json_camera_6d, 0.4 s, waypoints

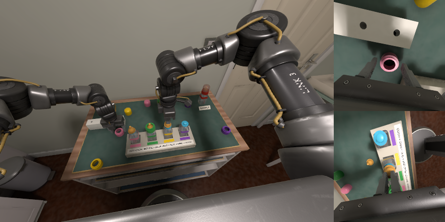R 5 48 563, 0 67 74, 13 74 -66, 9. L -302 121 694, 0 66 75, 99 -9 8, 67. Base. Camera 643, 0 -67 -75
{"right": {"position": [0.005, 0.048, 0.563], "rotation": [0.992, -0.098, 0.085, 0.129, 0.737, -0.663], "gripper": 0.009}, "left": {"position": [-0.302, 0.121, 0.694], "rotation": [-0.126, -0.741, 0.659, 0.992, -0.094, 0.084], "gripper": 0.067}, "base": [0.000, 0.000, 0.000]}

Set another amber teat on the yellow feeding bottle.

{"right": {"position": [0.005, 0.054, 0.572], "rotation": [0.992, -0.097, 0.085, 0.129, 0.738, -0.662], "gripper": 0.006}, "left": {"position": [-0.302, 0.132, 0.707], "rotation": [-0.126, -0.740, 0.660, 0.992, -0.094, 0.084], "gripper": 0.067}, "base": [0.000, 0.000, 0.000]}
